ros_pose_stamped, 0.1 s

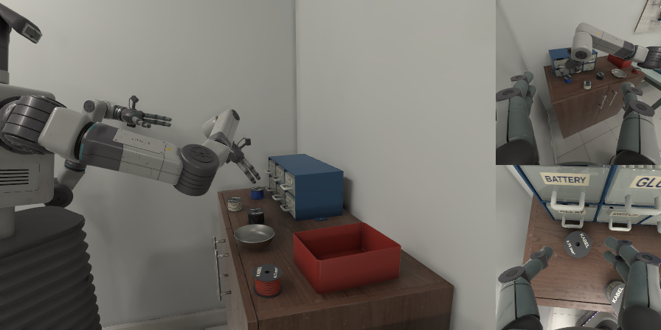R 728 -344 97, 44 -35 -83, -62 -79 0, 77, tips 0 -48 146, 12 46 147, -12 46 147. L 548 -36 318, 35 -90 -27, -93 -36 -1, 126, tips 0 75 145, 12 -74 147, -12 -74 147. Camera -167 -975 376, 79 57 -21, 57 -82 -5
right_pose: {position: {x: 0.7279, y: -0.3442, z: 0.0974}, orientation: {x: 0.903, y: -0.313, z: 0.278, w: 0.096}}
right_gripper: {position: 0.0772}
right_thumb: {thumb_x: 0.0000, thumb_y: -0.0478, thumb_z: 0.1459}
right_index: {index_x: 0.0115, index_y: 0.0465, index_z: 0.1468}
right_middle: {middle_x: -0.0115, middle_y: 0.0465, middle_z: 0.1468}
left_pose: {position: {x: 0.5483, y: -0.0360, z: 0.3181}, orientation: {x: 0.654, y: -0.454, z: 0.502, w: 0.337}}
left_gripper: {position: 0.1261}
left_thumb: {thumb_x: 0.0000, thumb_y: 0.0752, thumb_z: 0.1454}
left_index: {index_x: 0.0115, index_y: -0.0741, index_z: 0.1465}
left_middle: {middle_x: -0.0115, middle_y: -0.0741, middle_z: 0.1465}

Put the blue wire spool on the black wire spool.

right_pose: {position: {x: 0.7355, y: -0.3496, z: 0.0726}, orientation: {x: 0.903, y: -0.317, z: 0.274, w: 0.099}}
right_gripper: {position: 0.0774}
right_thumb: {thumb_x: 0.0000, thumb_y: -0.0476, thumb_z: 0.1459}
right_index: {index_x: 0.0115, index_y: 0.0468, index_z: 0.1468}
right_middle: {middle_x: -0.0115, middle_y: 0.0468, middle_z: 0.1468}
left_pose: {position: {x: 0.5483, y: -0.0360, z: 0.3181}, orientation: {x: 0.654, y: -0.454, z: 0.503, w: 0.337}}
